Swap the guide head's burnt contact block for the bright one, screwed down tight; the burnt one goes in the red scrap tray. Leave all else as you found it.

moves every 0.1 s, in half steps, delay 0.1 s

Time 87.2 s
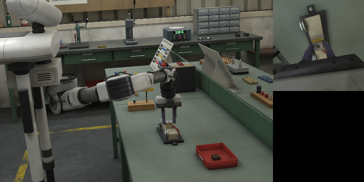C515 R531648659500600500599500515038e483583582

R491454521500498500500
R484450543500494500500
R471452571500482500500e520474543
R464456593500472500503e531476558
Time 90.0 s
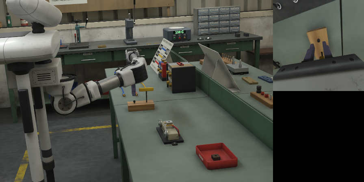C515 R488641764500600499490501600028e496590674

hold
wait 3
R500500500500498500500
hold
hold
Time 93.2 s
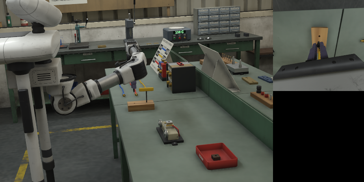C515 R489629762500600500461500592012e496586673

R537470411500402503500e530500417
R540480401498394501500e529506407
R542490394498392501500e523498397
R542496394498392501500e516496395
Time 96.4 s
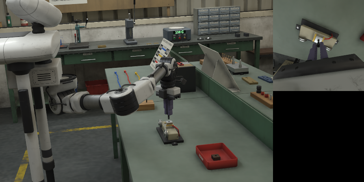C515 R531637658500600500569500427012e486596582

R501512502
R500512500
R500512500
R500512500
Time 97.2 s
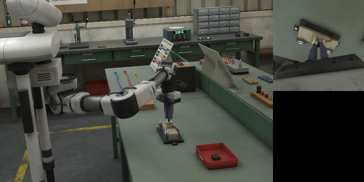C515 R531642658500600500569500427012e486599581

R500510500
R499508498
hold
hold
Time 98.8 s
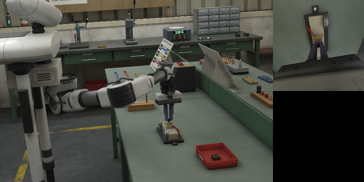C515 R531644658500600500401500483011e484589581

R500500500498622501500e493468504
R500500500498624501500
R500500500499624498500e492462509
R500500500497624500500e498492501
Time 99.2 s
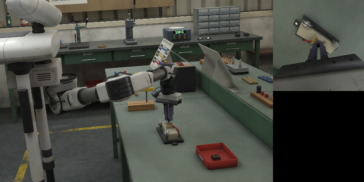C515 R531644658500600500424500565011e482583582

R500500500499624498500
R500500500500624500500
R500500500500624500500e499502498
R500500500500624500500
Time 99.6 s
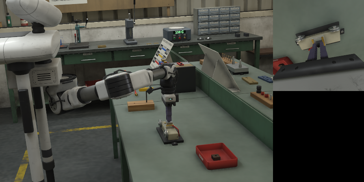C515 R531644658500600500500500600011e482581582

R500500500499624498500e500500500
R500502500497624500500e503502500
R500500500498622501500
R500500500500622500500e499500498
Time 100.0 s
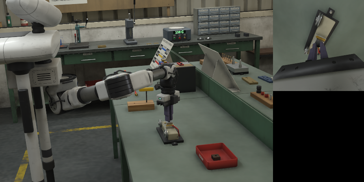C515 R531644658500600500577500564012e482581582

R500500500499624498500e500502500
R500500500499618498514
R500500500500574500510
R500500500500520500500
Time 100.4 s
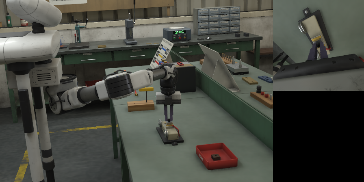C515 R531644658500600500599500487012e482581582

R500500500500454500500e502508499
R500500500500404500500
R500500500500378500500e508532494
R500502500501374502500e509528498
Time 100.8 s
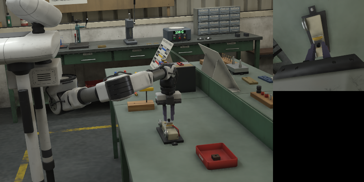C515 R531644658500600500599500516022e482582582

R500502500501374502500
R500500500500374500500e506526498
R500500500500374500500
R498500501500374500500e506526498
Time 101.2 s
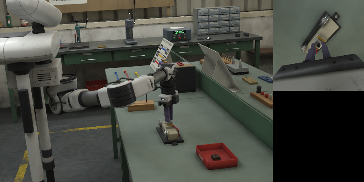C515 R531644658500600500540500591022e484589581

R500500500501374502500
R500500500501374502500e504522499
R500502500501374502500
R500500500500374500500e505516503
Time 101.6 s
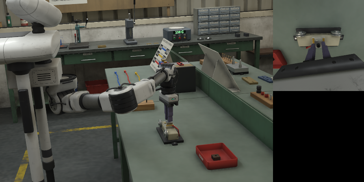C515 R531644658500600500455500589022e485594581

R501500502500374500500
R500500500500374500500e504516502
R500500500501374502500
R500500500503374500500e502518499
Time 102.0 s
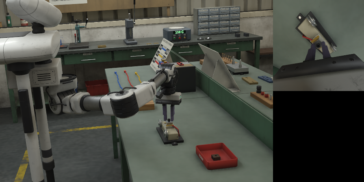C515 R531644658500600500402500521022e486598581

R500500500503374500500
R500500500500374500500e502512499
R500500500500374500500e500484503
R500500500500374500500e496476498
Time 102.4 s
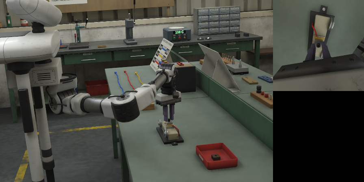C515 R531644658500600500422500438022e486602581

R500500500502374499500
R500500500503374500500e501510502
R500502500501374502500
R500500500500374500500e504510505
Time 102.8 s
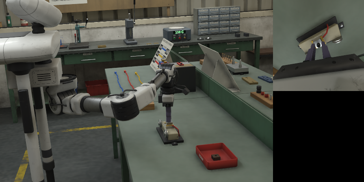C515 R531644658500600500488500401022e486601581

R500498500502374499500
R500500500500384500485e502514499
R500502500500426500500
hold
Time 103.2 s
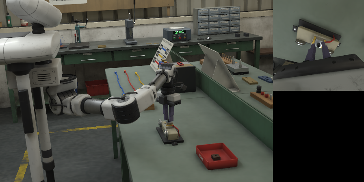C515 R531644658500600500573500432022e487604581

hold
hold
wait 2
R498500501501550502500e497494497
R498500501500598500500
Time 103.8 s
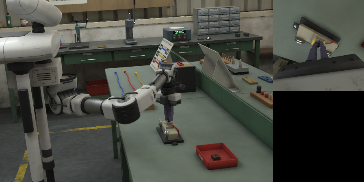C515 R531644658501600500576499435012e487604582

R498500501500624500500e497482500
R498500501500626500500
R498500501500628500500e497480500
R498500501498628501500
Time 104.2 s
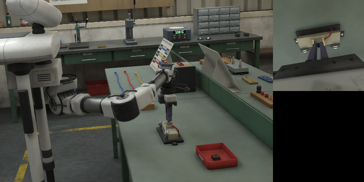C515 R531644658500600500511500401012e486601581

R498500501498626501500e498478501
R498500501498626501500
R498500501499626498500e496482498
R498500501499626498500e497476503
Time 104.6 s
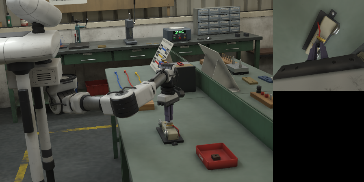C515 R531644658500600500429500429012e485598581

R498500501498626501500
R498500501500626500500e496476501
R498500501500626500500
R498500501500626500500e494476500
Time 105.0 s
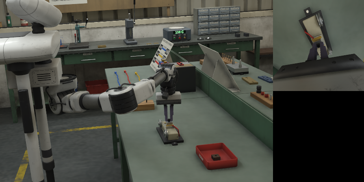C515 R531644658500600500400500499012e485593581

R500500500500626500500
R500500500498626501500e494472502
R500500500498626501500e494466505
R500500500497626500500
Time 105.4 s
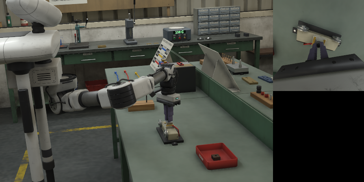C515 R531644658500600500445500583012e484589581

R500500500499626498500e494466508
R500500500499626498500
R500500500499626498500
R500500500499626498500e498494501
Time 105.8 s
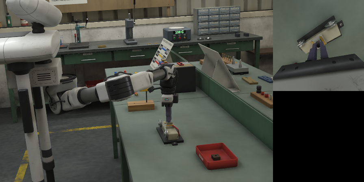C515 R531644658500600500530500595012e482582582

R500500500500626500500
R500500500500626500500
R500500500498626501500e501500502
R500500500498618501515
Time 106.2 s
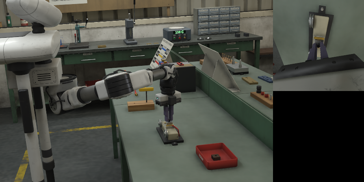C515 R531644658500600500593500537012e481580582

R500500500500574500509
R499500498499520498500
R499500498500454500500
R500500500500404500500e507526496
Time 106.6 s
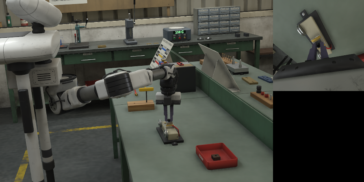C515 R531644658500600500599500485021e481580582

R501500502501378502500
R500500500500374500500e509530498
R500500500500374500500
R500500500500374500500e507524499
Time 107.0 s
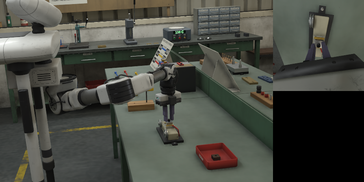C515 R531644658500600500582500557021e483586581

R500500500501374502500
R500500500501374502500e505526496
R500502500500374500500
R500500500500374500500e504522499
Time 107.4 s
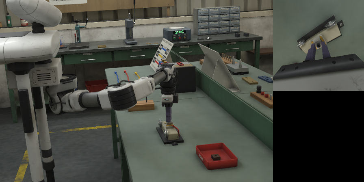C515 R531644658500600500508500600021e484592581

R500500500500374500500
R500500500501374502500e505516503
R501500502501374502500
R500502500500374500500e504516502
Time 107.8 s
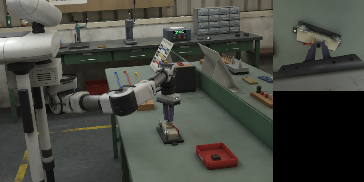C515 R531644658500600500428500569021e485596581

R500502500500374500500
R500500500500374500500e503518500
R500500500501374502500e502516499
R500500500501374502500
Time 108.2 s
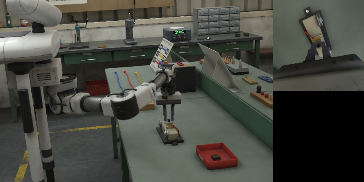C515 R531644658500600500401500488021e486600581

R500500500503374500500e498486501
R500500500502374499500e495478497
R499498498502374499500
R498500501500374500500e502514499
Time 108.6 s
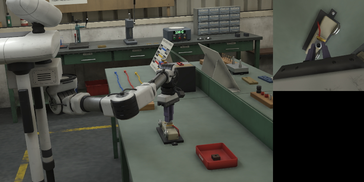C515 R531644658500600500447500415021e486599581

R501502502500374500500e504510505
R501500502500374500500
R500500500501376502500e502518499
R500500500501384502486
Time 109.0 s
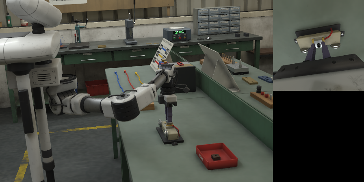C515 R531644658500600500521500402021e486602581

R500500500500426500500
hold
hold
hold
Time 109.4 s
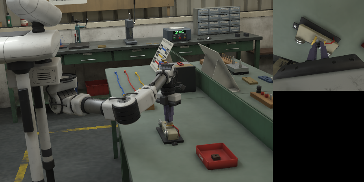C515 R531644658500600500576500435013e487604582

hold
hold
R498500501500550500500e496492495
R498500501500598500500e495484494
R498500501500624500500
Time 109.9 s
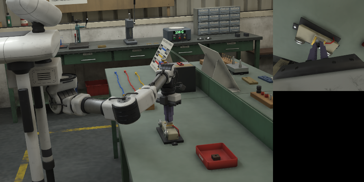C515 R531644658500600500569499427012e487604582

R498500501500626500500e497482500
R498500501500628500500
R498500501500628500500e496482498
R498500501500626500500
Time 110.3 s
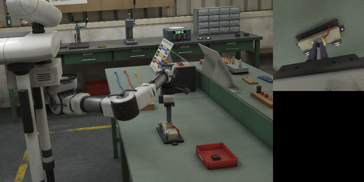C515 R531644658500600500489500401012e486601581

R498500501498626501500e497478500
R498500501498626501500
R498500501498628501500e497474503
R498500501499626498500
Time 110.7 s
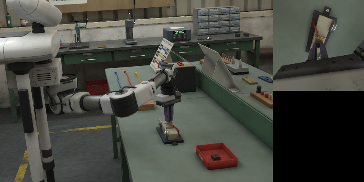C515 R531644658500600500416500446012e485597581

R498500501499626498500e496476501
R498500501500626500500
R498500501500626500500e494476500
R500500500500626500500
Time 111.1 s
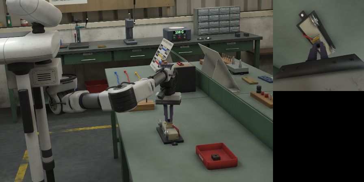C515 R531644658500600500405500531012e484593581

R500500500500626500500e494472502
R500500500500626500500e494468505
R500500500500626500500
R500500500500626500500e492466506
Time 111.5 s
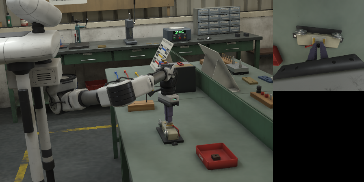C515 R531644658500600500464500593012e483587581

R500500500498626501500
R500500500497626500500
R500500500497626500500e500498500
R500500500499626498500
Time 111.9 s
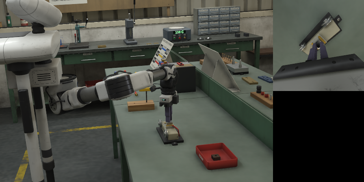C515 R531644658500600500550500587012e482581582

R500500500500626500500
R500500500500626500500e492466509
R500500500499618498515
R500500500497574500509
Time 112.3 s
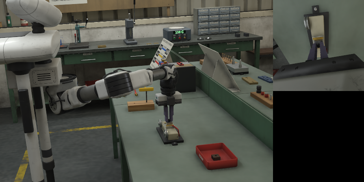C515 R531645658500600500599500516012e481578583

R499498498500520500500
R499498498500454500500e502512496
R500500500500404500500
R501502502501378502500e510534494
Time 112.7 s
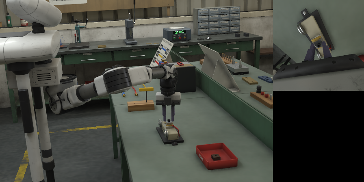C515 R531644658500600500600500496027e481576583

R503500500501374502500
R500500500500374500500e508530494
R498500501500374500500
R500500500501374502500e506528495
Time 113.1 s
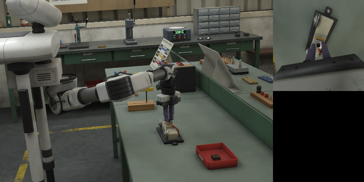C515 R531644658500600500568500574021e483584582

R502500499501374502500
R500500500500374500500e505526496
R498500501500374500500
R500500500500374500500e504522499
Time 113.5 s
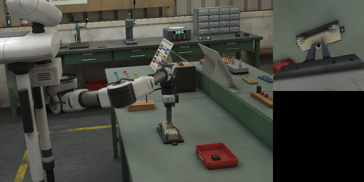C515 R531644658500600500486500599021e484590581

R500500500501374502500
R500500500501374502500e504520499
R500500500500374500500
R500500500500374500500e504516502
